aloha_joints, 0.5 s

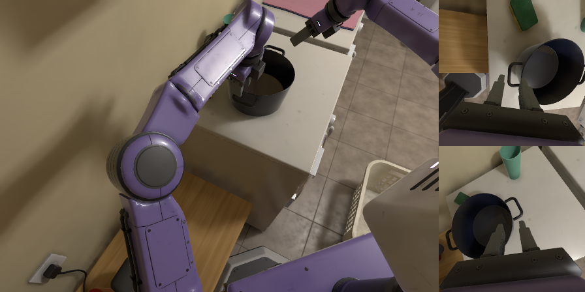R joints 129 37 54 63 110 75 -32, 691 -258 1051, 45 31 -84, 48 -88 -7, 32. L joints 128 3 65 63 97 98 61, 572 -27 1032, 19 -7 -98, 61 -77 17, 32. Torso joints 623. Camera 124 182 1529, 49 -16 -86, -30 -95 1
[2.241, 0.052, 1.137, 1.091, 1.701, 1.702, 1.062, 0.34, 2.245, 0.639, 0.948, 1.094, 1.922, 1.310, -0.565, 0.34, 0.623]

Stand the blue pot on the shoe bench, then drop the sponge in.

[2.183, -0.015, 1.112, 0.942, 1.742, 1.830, 1.035, 0.34, 2.231, 0.589, 0.933, 1.036, 1.912, 1.369, -0.611, 0.34, 0.623]
